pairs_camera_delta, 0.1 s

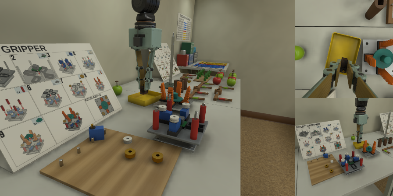R -13 -63 802, -2 95 31, 82 19 -53, 18. Base. Camera 278, 2 -95 -31

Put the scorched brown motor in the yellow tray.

position x=+0 y=+3 z=+1 rotation rx=+0.0 ry=+0.0 rz=-0.1 grip=-18 | base forward=+0 left=+0 turn_left=+0.0
